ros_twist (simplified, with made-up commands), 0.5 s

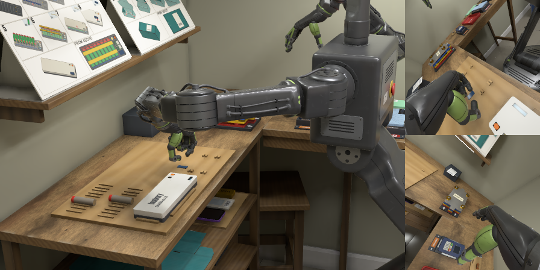R 267 -381 266, 0 0 -100, 100 0 0, 96, tips 15 -12 123, 21 106 124, 4 106 125, -13 107 122, -28 104 102. L 455 167 52, 0 0 -100, 21 98 0, 13, tips 17 -26 106, 18 -65 108, 6 -44 74, -10 -40 66, -21 -39 59. Base. Camera -307 1585 721, 41 -84 -35, -90 -43 -3

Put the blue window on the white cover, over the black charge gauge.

right_twist: {linear: {x: 0.001, y: -0.001, z: 0.000}, angular: {x: 0.00, y: 0.00, z: 0.00}}
right_gripper: {position: 0.096}
right_thumb: {thumb_x: 0.000, thumb_y: 0.000, thumb_z: 0.000}
right_index: {index_x: 0.000, index_y: 0.000, index_z: 0.000}
right_middle: {middle_x: 0.000, middle_y: 0.000, middle_z: 0.000}
right_ring: {ring_x: 0.000, ring_y: 0.000, ring_z: 0.000}
right_little: {little_x: 0.000, little_y: 0.000, little_z: 0.000}
left_twist: {linear: {x: 0.036, y: -0.065, z: -0.075}, angular: {x: -0.01, y: 0.01, z: 0.49}}
left_gripper: {position: 0.012}
left_thumb: {thumb_x: 0.002, thumb_y: 0.001, thumb_z: 0.002}
left_index: {index_x: 0.000, index_y: -0.007, index_z: 0.002}
left_middle: {middle_x: 0.000, middle_y: 0.000, middle_z: 0.004}
left_ring: {ring_x: 0.000, ring_y: -0.002, ring_z: 0.002}
left_little: {little_x: 0.000, little_y: 0.000, little_z: 0.002}
cmd_vel: {linear: {x: 0.000, y: 0.000}, angular: {z: 0.000}}
